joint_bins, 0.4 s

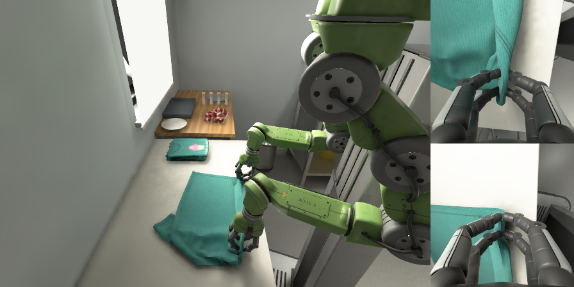R joints -6 -25 -13 130 151 98 -36, 285 -173 32, 18 3 -98, -96 -20 -18, 0, tips 18 -7 144, 18 7 145, -18 8 145, -18 -7 144. L joints -10 -53 16 125 26 -96 51, 212 187 57, 14 3 -99, -97 -19 -15, 0, tips 19 8 145, 18 -8 144, -18 -8 144, -18 8 144. Torso joints 825. Base. Camera 158 609 711, 28 -80 -53, -94 -33 1

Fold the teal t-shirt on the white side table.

127 129 128 126 127 128 131 0 128 128 128 128 128 128 128 128 128 128 128 128 144 148 132 108 140 112 116 0 128 128 128 128 128 128 128 128 128 128 128 128 128 128 128 128
